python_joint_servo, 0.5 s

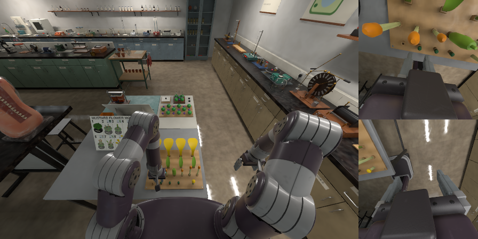R joints 36 10 37 108 0 25 -36, 316 -376 229, 0 0 -100, 0 -100 0, 94. L joints -15 37 32 120 4 -10 12, 298 126 95, 0 1 -100, 1 -100 -1, 30. Torso joints 832. Base. Camera 24 -2 899, 71 0 -70, 0 -100 0
right.servo_j([0.629, 0.173, 0.647, 1.877, -0.004, 0.444, -0.626])
right.gripper.move(0.094)
left.servo_j([-0.265, 0.654, 0.564, 2.099, 0.066, -0.178, 0.211])
left.gripper.move(0.030)
torso.move(0.832)
base.move(0.000, 0.000, 0.000)

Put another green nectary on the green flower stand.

right.servo_j([0.631, 0.187, 0.620, 1.895, -0.001, 0.441, -0.630])
left.servo_j([-0.278, 0.794, 0.613, 1.985, 0.007, -0.259, 0.280])
